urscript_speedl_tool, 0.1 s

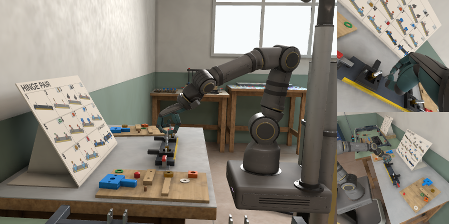R -1 249 1018, -6 100 2, -97 -6 23, 0, tips 15 29 90, 16 44 92, 6 37 55. Base. Camera 327, 0 17 99, 100 -2 0

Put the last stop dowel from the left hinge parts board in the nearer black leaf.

speedl(in_tool([-0.007, 0.000, 0.034, 0.00, 0.00, 0.00]), a=5)
rq_move(254)
set_thumb([0.000, 0.000, 0.000])
set_index([0.000, 0.000, 0.000])
set_middle([0.000, 0.000, 0.000])
set_base([0.000, 0.000, 0.00])
